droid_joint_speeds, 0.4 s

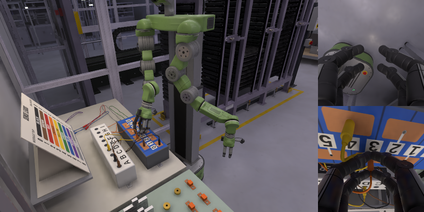R joints -53 17 20 80 22 -123 -3, 469 186 943, 45 3 -89, -5 100 1, 0, tips 18 -4 146, 18 6 147, -18 7 146, -18 -9 146. L joints 105 -30 55 48 155 86 -102, 2 489 670, 0 1 -100, 89 47 1, 24, tips 18 20 146, 18 -20 147, -18 -20 147, -18 20 147. Torso joints 742. Base. Camera 926 927 1586, -56 -67 -49, -75 66 -6

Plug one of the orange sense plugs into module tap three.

[0.00, 0.00, 0.03, 0.01, 0.03, -0.05, 0.02, 1.00, 0.000, 0.000, 0.000, 0.000, 0.002, 0.002, 0.000, 0.002, 0.003, 0.000, 0.000, 0.000, 0.00, 0.00, 0.00, 0.00, 0.00, 0.00, 0.00, 0.81, 0.000, 0.000, 0.000, 0.000, 0.000, 0.000, 0.000, 0.000, 0.000, 0.000, 0.000, 0.000, 0.000, 0.000, 0.000, 0.000]
